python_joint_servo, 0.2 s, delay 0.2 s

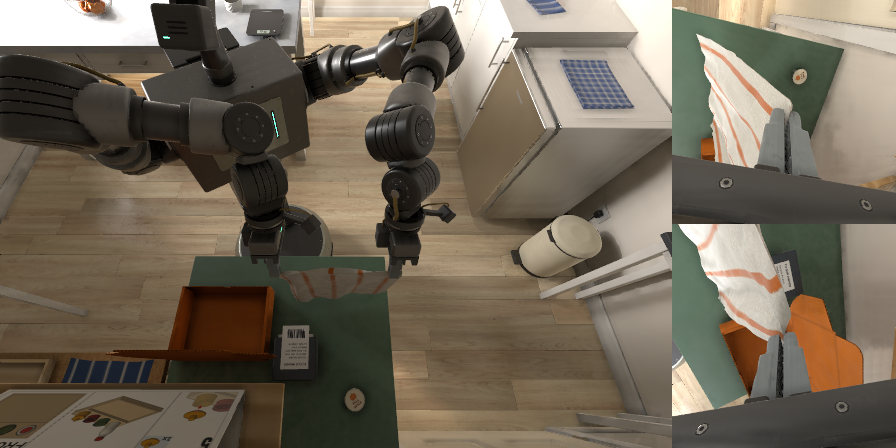R joints 145 3 -119 104 -70 28 -57, 513 -103 397, 35 -22 -91, 79 -46 42, 2. L joints 129 16 -114 82 -61 25 41, 640 105 396, 35 -22 -91, 78 -47 41, 2. Torso joints 748. Base. Camera 750 -100 994, -39 24 -89, 51 86 0
right.servo_j([2.530, 0.046, -2.075, 1.822, -1.216, 0.489, -1.003])
right.gripper.move(0.002)
left.servo_j([2.253, 0.277, -1.984, 1.430, -1.073, 0.434, 0.721])
left.gripper.move(0.002)
torso.move(0.748)
base.move(0.000, 0.000, 0.000)

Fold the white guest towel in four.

right.servo_j([2.546, 0.043, -2.106, 1.777, -1.235, 0.477, -1.058])
right.gripper.move(0.000)
left.servo_j([2.253, 0.242, -1.987, 1.348, -1.063, 0.437, 0.694])
left.gripper.move(0.000)
